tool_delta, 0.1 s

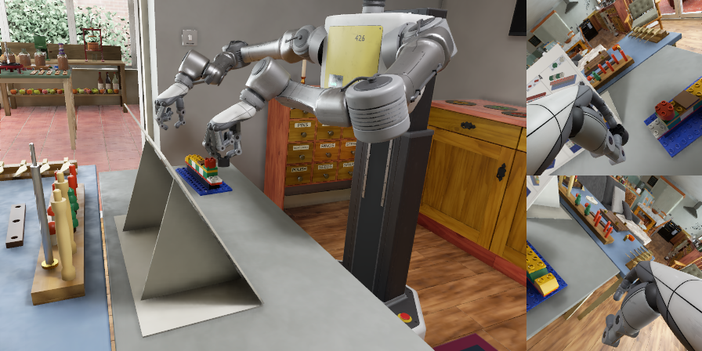R -293 300 1284, 0 100 0, -72 0 -69, 15, tips 16 29 122, 18 72 123, 7 47 80, -11 44 71. L -87 295 962, 0 100 1, 91 0 41, 5, tips 17 -36 123, 19 -66 124, 7 -48 68, -11 -46 61. Base. Camera 414, 2 33 94, 100 -5 0

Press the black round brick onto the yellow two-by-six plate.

R500500500500500500499t500501500i500500500m500500500r500500500 L553491492500502498495t501489496i502512494m500500500r500501501 B500500500
